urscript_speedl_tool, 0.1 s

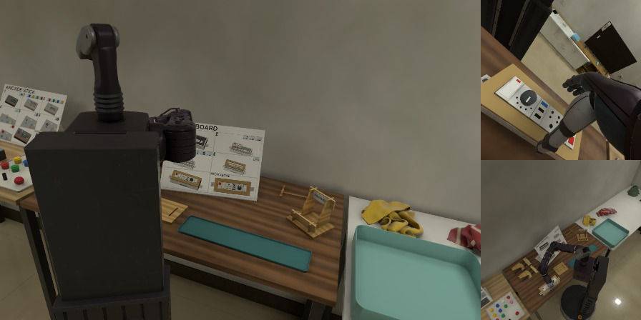R -473 629 993, -4 100 3, -33 2 -95, 81, tips 13 -15 101, 18 94 101, 3 96 103, -11 94 100, -23 91 83. Base. Camera 722, 3 44 90, 100 -7 0

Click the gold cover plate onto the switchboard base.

speedl(in_tool([0.027, 0.003, -0.125, 0.21, -0.88, 0.01]), a=5)
rq_move(0)
set_thumb([0.000, 0.000, 0.000])
set_index([0.000, 0.000, 0.000])
set_middle([0.000, 0.000, 0.000])
set_ring([0.000, 0.000, 0.000])
set_little([0.000, 0.000, 0.000])
set_base([0.000, 0.000, 0.00])
